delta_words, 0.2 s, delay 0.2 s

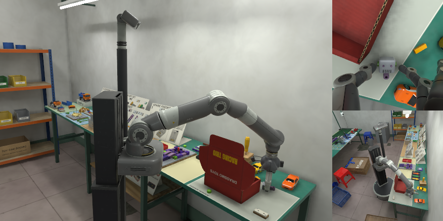R 589 723 1263, 3 100 7, 39 -8 92, 60, tips 0 -43 176, 30 125 157, 0 40 178, -30 124 157. Base. Camera 1558, 1 24 97, 100 -3 0

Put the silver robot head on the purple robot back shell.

R up 1 tipaway 0 close 10t500505500i500499501m500496500r500500501
